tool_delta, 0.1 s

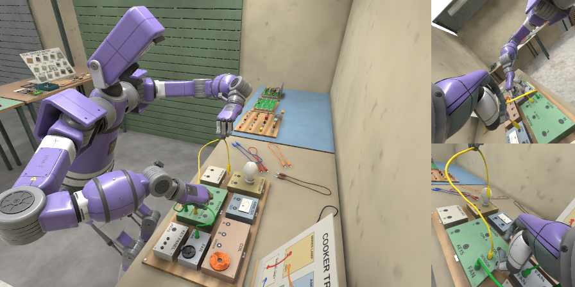R -61 598 612, -2 95 32, 99 -3 16, 13, tips 17 27 106, 17 67 108, 6 43 74, -10 40 66. L 29 437 767, -7 94 -34, 40 33 85, 0, tips 17 -35 106, 20 -48 107, 7 -45 63, -10 -43 56. Base. Camera 694, 0 50 86, 100 -1 0

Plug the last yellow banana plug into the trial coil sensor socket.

R511523470501501498500t500500500i500500500m500500500r500500500 L500500500500500500501t501493495i501509493m500500500r500500500 B500500500
